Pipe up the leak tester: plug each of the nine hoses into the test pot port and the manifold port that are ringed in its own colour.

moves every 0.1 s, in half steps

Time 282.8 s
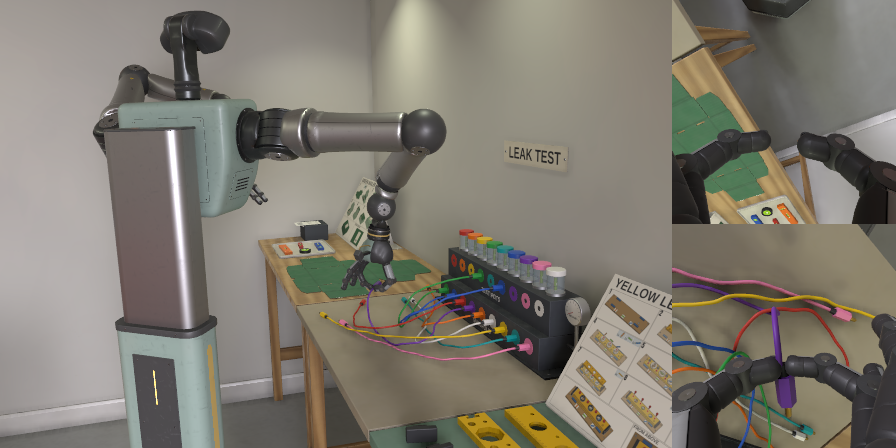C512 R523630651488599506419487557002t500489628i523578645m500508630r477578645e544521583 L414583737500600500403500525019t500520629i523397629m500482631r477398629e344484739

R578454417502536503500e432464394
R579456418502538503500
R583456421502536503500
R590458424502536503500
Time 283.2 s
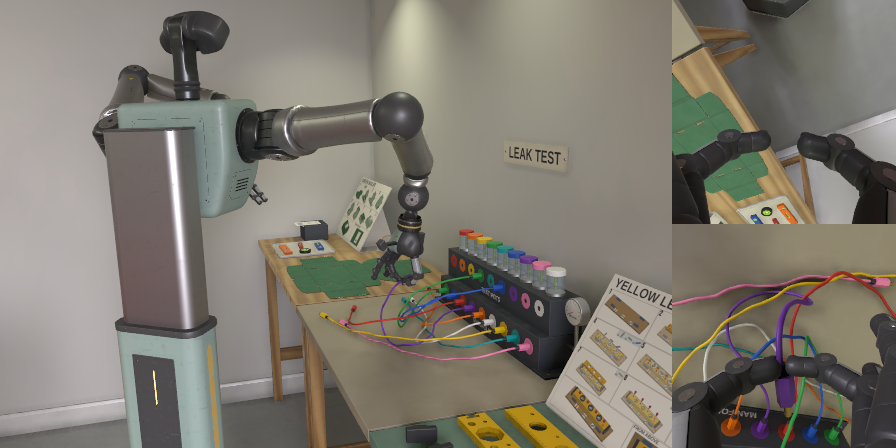C512 R541620633487598512439483577002t500489629i523577646m500508630r477577646e529513563 L414583737500600500403500525019t500520629i523397629m500482631r477398629e344484739

R596464427502538503500e464488466
R603472439504536502500e483500482
R608482455504534502500e506504506
R613496468504530502500e527506526
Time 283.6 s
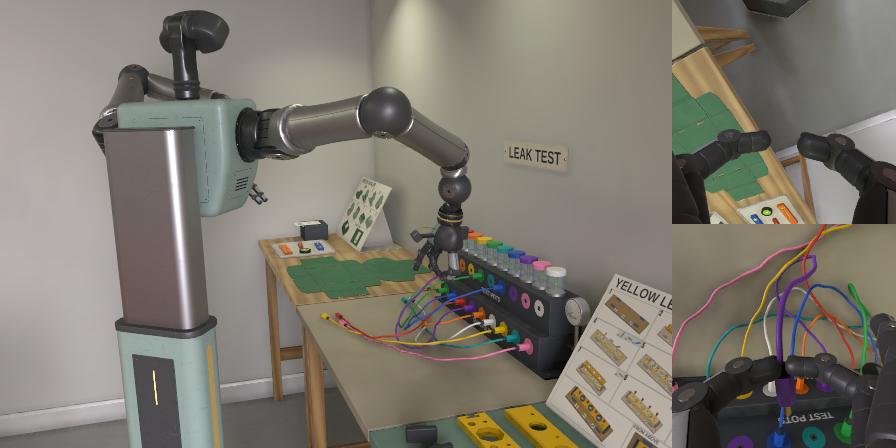C512 R564614619488598519463478590002t500489629i523577646m500508630r477577646e525512558 L414583737500600500403500525019t500520629i523397629m500482631r477398629e344484739

R614512481501522502500t500507496i500501499m500489493r500501499e547518544
R603530490500512500500t500506497m500490494
R576550499499504498500t500507496m500489493
R548554502t500508495m500487492
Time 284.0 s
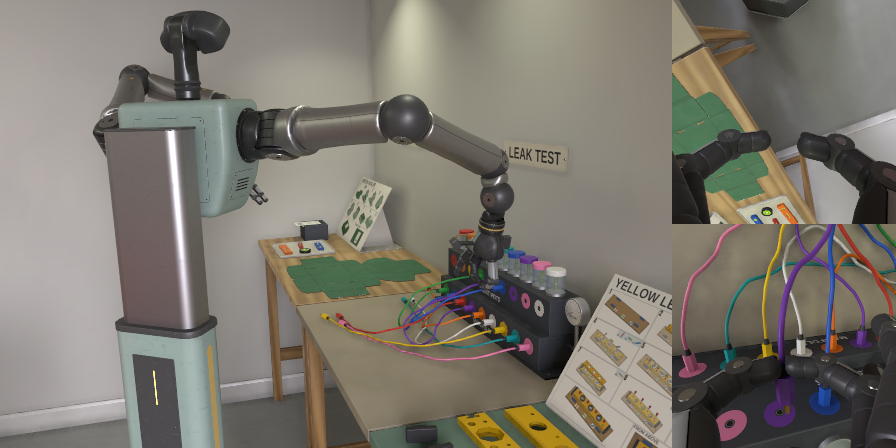C512 R586621617488597521473477594002t500489629i523577645m500508630r477578645e536516569 L414583737500600500403500525019t500520629i523397629m500482631r477398629e344484739

R524544502t500509494m500485490
R509526499t500511494m500483489
Rt500510494m500484490r500499501
Rt500506497i500499501m500490494r500498501
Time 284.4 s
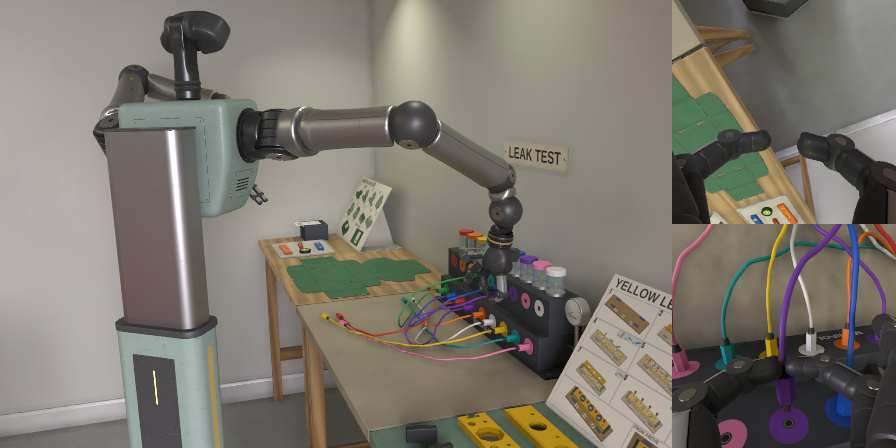C512 R590627618489597520473477594001t500489628i523578645m500508630r477578645e539518574 L414583737500600500403500525019t500520629i523397629m500482631r477398629e344484739

Rr500499501
hold
hold
hold
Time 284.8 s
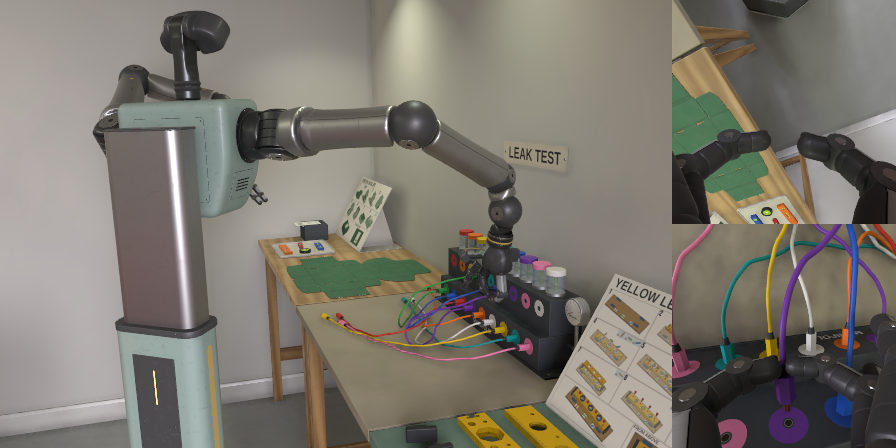C512 R590627618489597520473477594002t500489629i523577646m500509630r477577646e539518574 L414583737500600500403500525019t500520629i523397629m500482631r477398629e344484739

hold
R497498499
hold
hold
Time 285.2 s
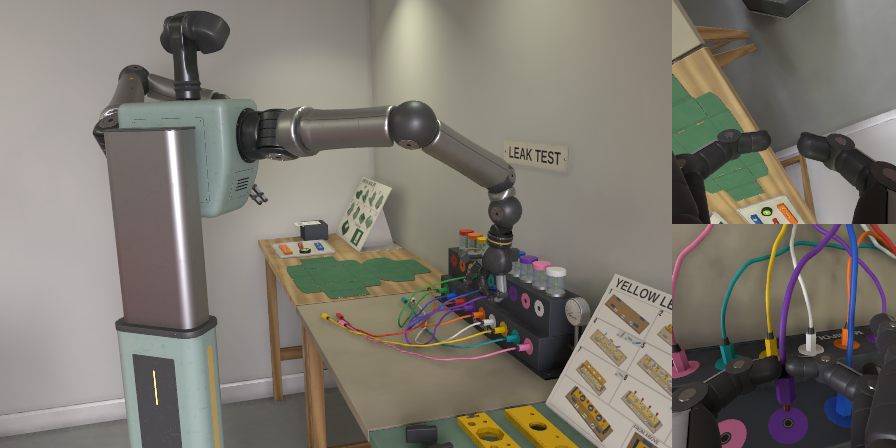C512 R590627618489597520473477594002t500489629i523577646m500509630r477577646e539518574 L414583737500600500403500525019t500520629i523397629m500482631r477398629e344484739

hold
hold
R506498503
R516498504
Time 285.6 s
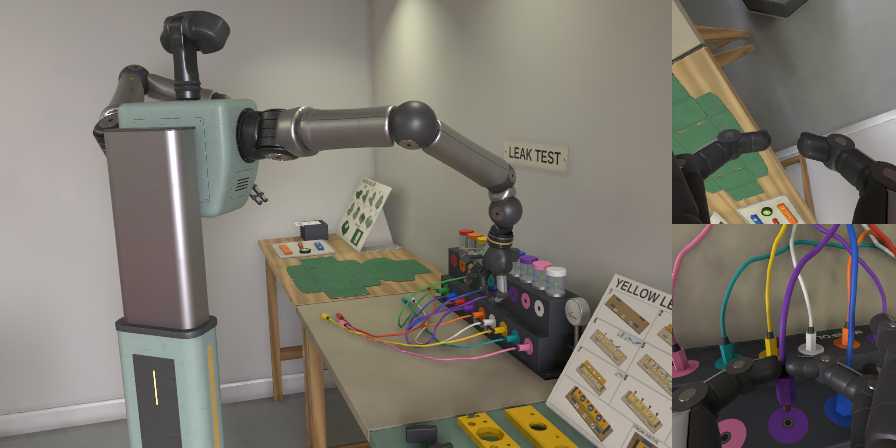C512 R591628618489597520473477594002t500489629i523577646m500509630r477577646e539519575 L414583737500600500403500525019t500520629i523397629m500482631r477398629e344484739

R519498505
R515498503
R509500504
R505502501
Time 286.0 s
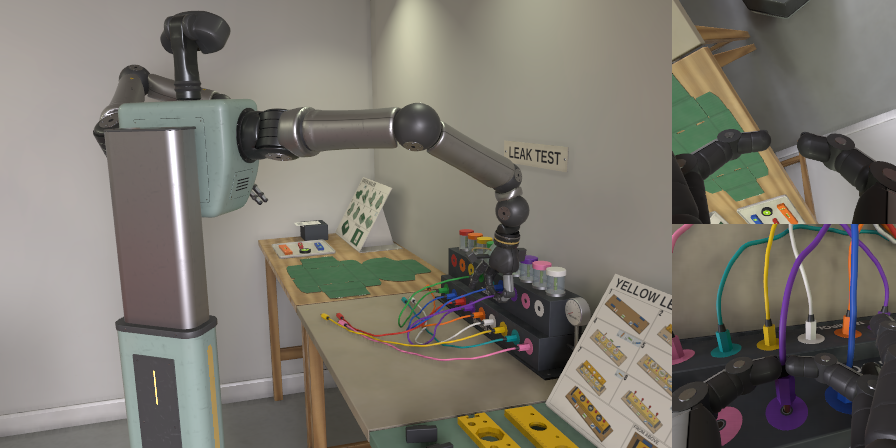C512 R595628619489597520473477594002t500489629i523577646m500509630r477577646e542520578 L414583737500600500403500525019t500520629i523397629m500482631r477398629e344484739

R505500501
R505496501
R508496505
R511494507501500497500t500507496i500501499m500487493r500501499
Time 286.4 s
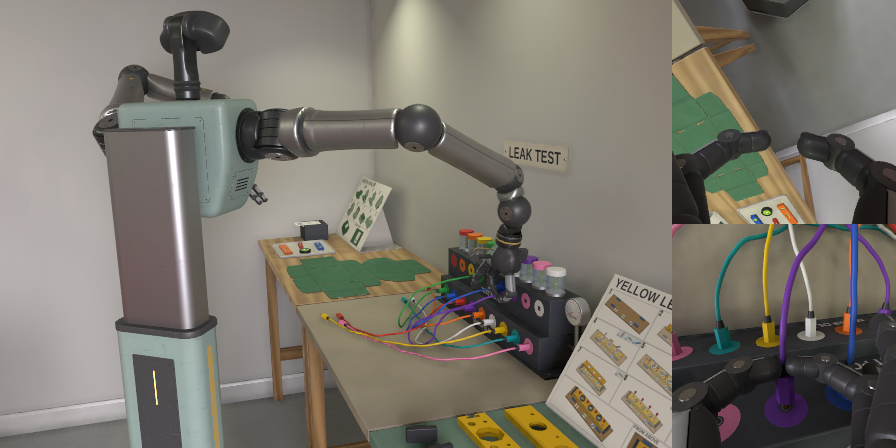C512 R596628620489597520473477594002t500489629i523577646m500509630r477577646e543520580 L414583737500600500403500525019t500520629i523397629m500482631r477398629e344484739

R517492509t500509495m500485491
R521492508t500510493m500483489
R524492509t500512492m500481487
R529494510t500513492m500480486
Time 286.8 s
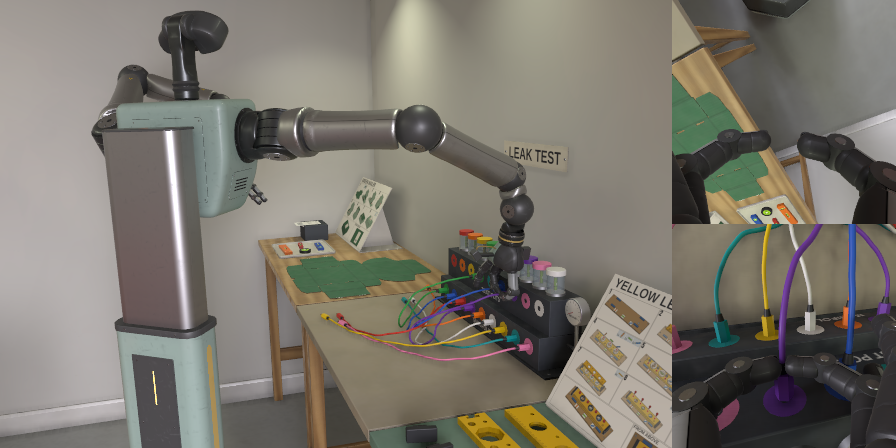C512 R598627620489597520474478594002t500489629i523578645m500508630r477578645e544521582 L413583737500600500403500525019t500520629i523397629m500482631r477398629e345484739

R531496514t500514491m500479485
R534496515
R532494516
R535492519
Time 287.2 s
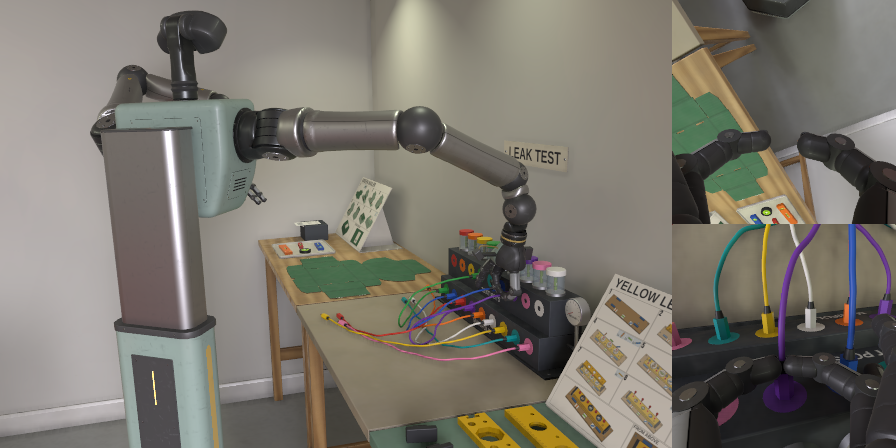C512 R599627621489597519474478594001t500489630i523578645m500507631r477578645e545522585 L413583737500600500403500525019t500520629i523397629m500482631r477398629e345484739

R536490518
R535488516t500515490m500479484
R523492512
R510498508
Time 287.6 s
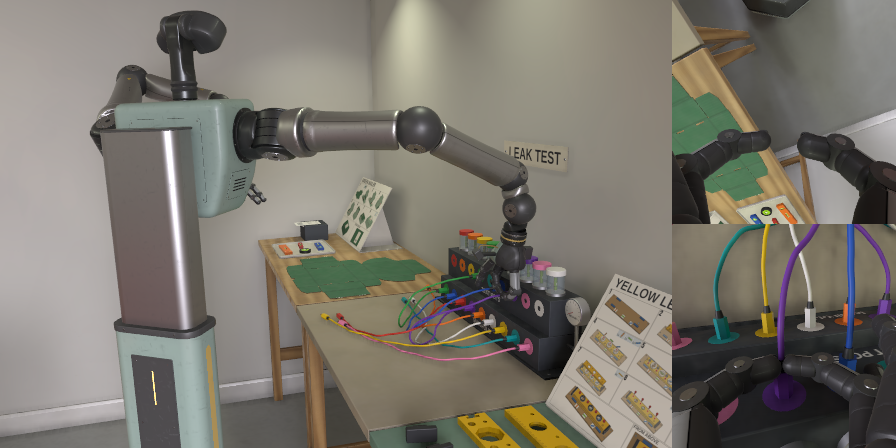C512 R599627621489597520474478594001t500489630i523578645m500507632r477578645e545522584 L413582737500600500403500525019t500520629i523397629m500482631r477398629e345484739

R500500504
R492500502
R492500502
hold
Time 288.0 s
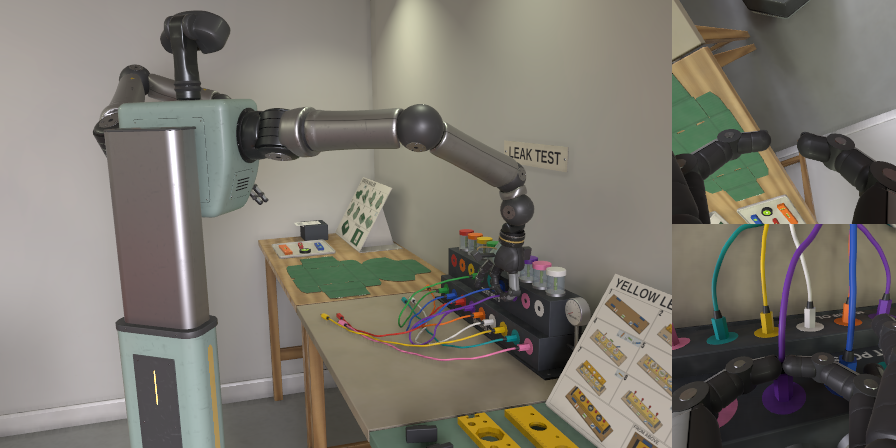C512 R599628621490597521473478594000t500489629i523578645m500507631r477578645e543520581 L414583737500600500403500525019t500520629i523397629m500482631r477398629e345484739

hold
hold
R497498502t500515490m500479484
Rt500510493i500507497m500486489r500506497
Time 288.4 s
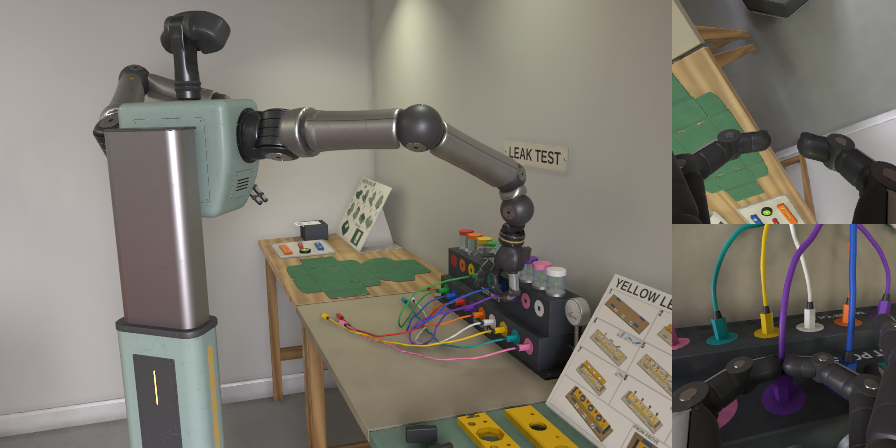C512 R599628621490597521473477594000t500489629i523578645m500507631r477578645e543520581 L414583737500600500403500525019t500520629i523397629m500482631r477398629e344484739

R497496502t500500497i500517491m500499496r500514492
R496492500t500492500i500519489m500509499r500519489
R495480499t500491501i500516489m500511500r500515490
R491462501501500497500t500491501i500510492m500511502r500511492
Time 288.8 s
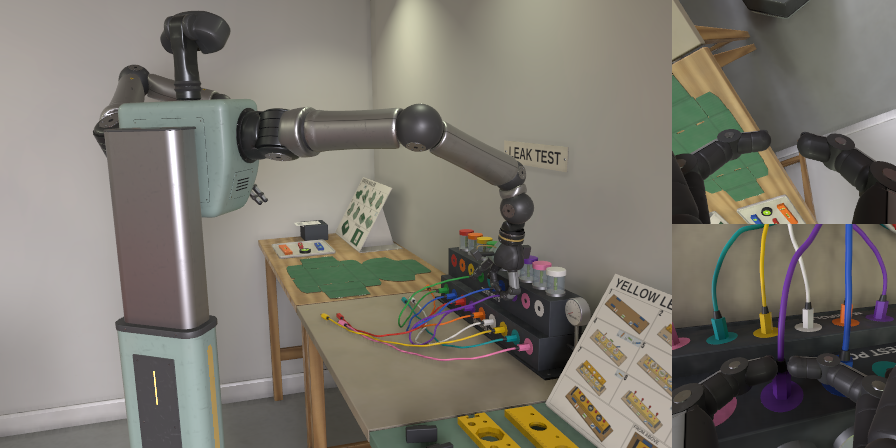C512 R598626621490597521473477594011t500484629i523596635m500513630r477595635e543520580 L414583737500600500403500525019t500520629i523397629m500482631r477398629e344484739

R476448514t500496500i500507494m500505501r500508494e484492477
R459442533500498500500e485492474
R436460561499490498500e488496479
R416482587500480496500t500501500
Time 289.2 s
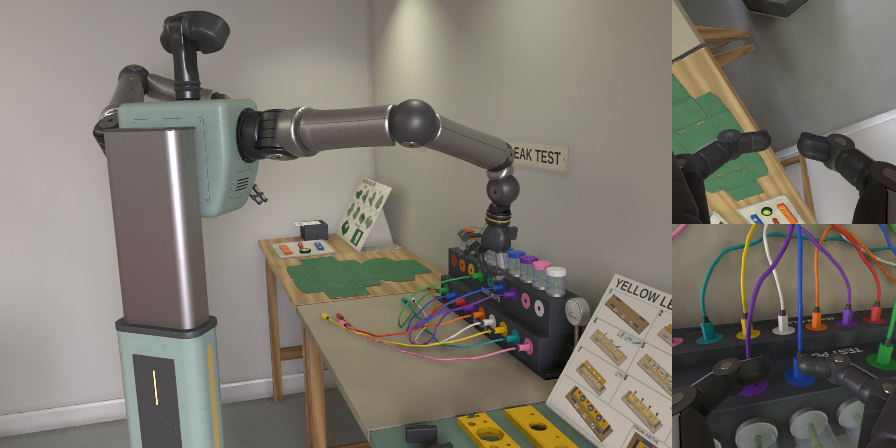C512 R590616628491598520470478593020t500480629i523602629m500518631r477603629e539518574 L414583737500600500403500525019t500520629i523397629m500482631r477398629e344484739

R412494599501470495500
R414498602501464495500
R416502605501462495500
R424504608500464493500
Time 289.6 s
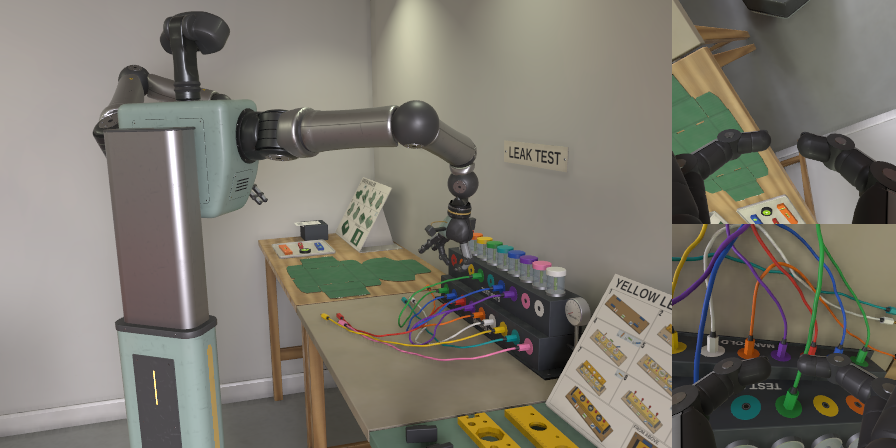C512 R571615651491598518446480582019t500481629i523603629m500518631r477603629e541519578 L414583737500600500403500525019t500520629i523397629m500482631r477398629e344484739

R431508615502462492500
R441512621505462492500
R455518624506462494500
R465522625504462495500
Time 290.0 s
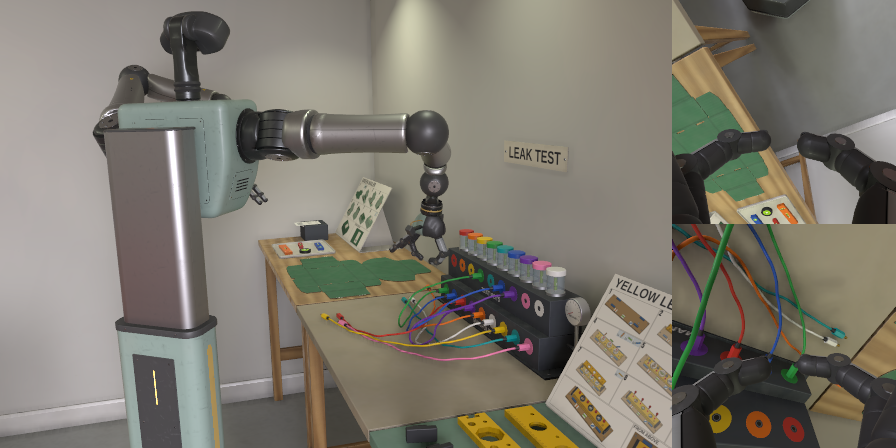C512 R559618678492598518424482562019t500481629i523603629m500518631r477603629e549525596 L414583737500600500403500525019t500520629i523397629m500482631r477398629e344484739

R472526626503462494500e524534619
R479528626505464492500e514528622
R484528626508464493500
R484530626508462493500
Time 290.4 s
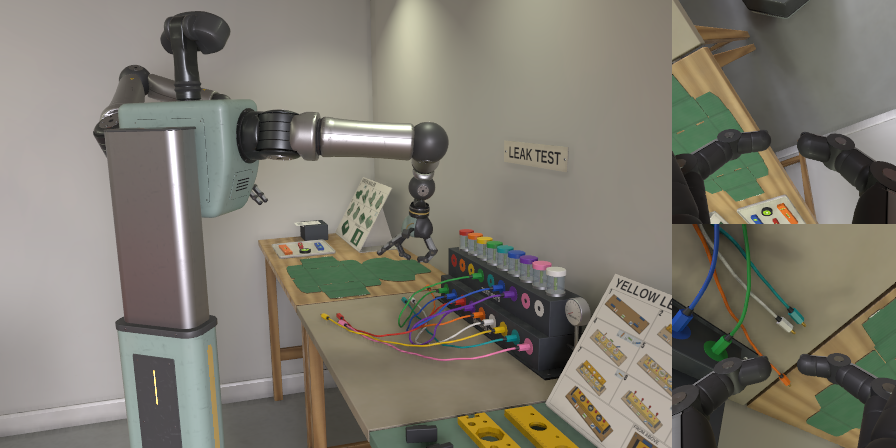C512 R554625706491598519409484538019t500481629i523603629m500518631r477603629e553532623 L414583737500600500403500525019t500520629i523397629m500482631r477398629e344484739

R484530626508462493500
R488532625507464496500
R507536614507466496500
R527544600507468496500e448518624
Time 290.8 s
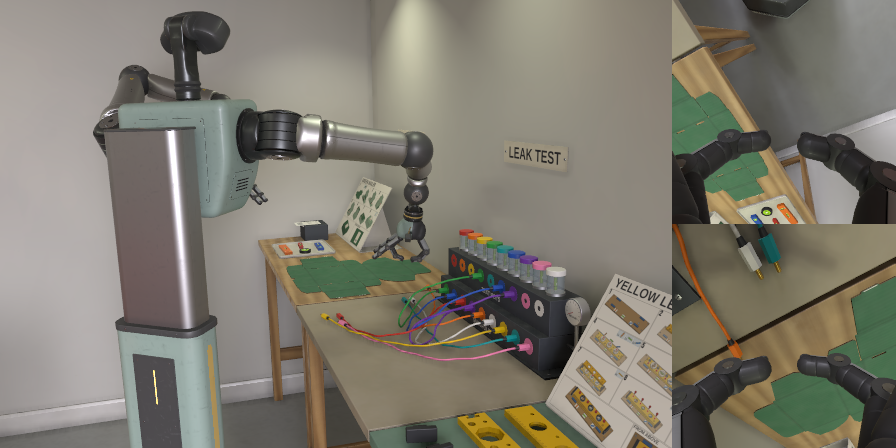C512 R552633734488597520401486510019t500481629i523603629m500518631r477603629e547538650 L414583737500600500403500525019t500520629i523397629m500482631r477398629e344484739

R550546568505478497500e443516612
R568542536505488497500e444518598
R563530512e447522575
R547518505e448524561
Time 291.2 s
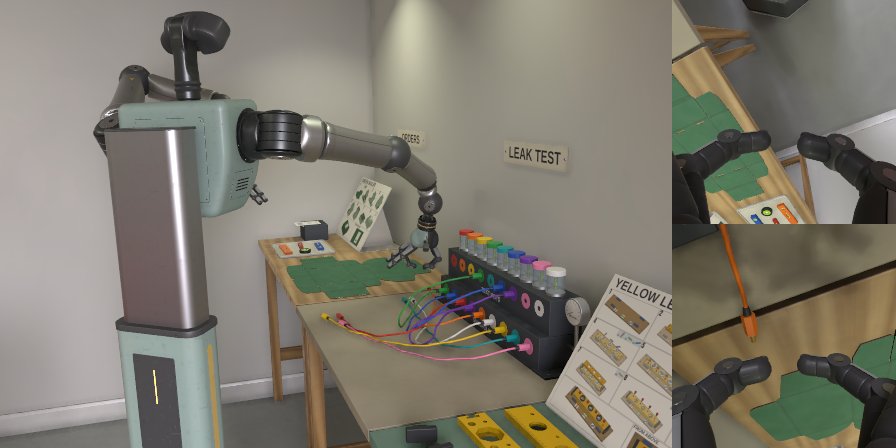C512 R565642745486597522401487497019t500481629i523603629m500518631r477603629e535542671 L414583738500600500403500525019t500520629i523397629m500482631r477398629e344484739

R525510499501500497500e463520540
Re482512517
hold
hold
